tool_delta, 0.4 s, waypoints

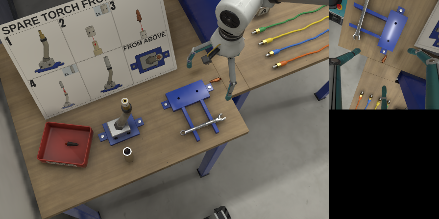R 165 915 478, 1 100 0, -27 0 96, 155, tips 0 -84 200, 73 42 200, -73 42 200. Camera 980, 1 93 37, 100 -1 0

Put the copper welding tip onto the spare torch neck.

R500503513500500500469t500518500i486492500m515492500
